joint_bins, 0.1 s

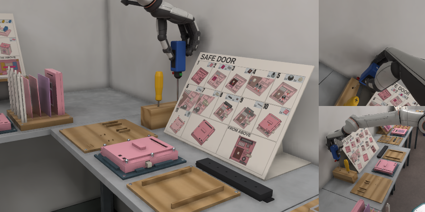R joints 50 36 63 -19 36 4, 604 -644 251, 13 -18 -98, 53 -82 22, 37, tips 22 38 176, 29 96 178, 6 96 178, -18 91 173, -40 94 155. Torso joints 425. Base. Camera -609 -557 362, 97 -2 -25, -2 -100 1

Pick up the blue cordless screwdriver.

131 116 145 130 122 129 42 128 128 128 128 128 128 128 128 128 128 128 128 128 128 128 128 128 128 128
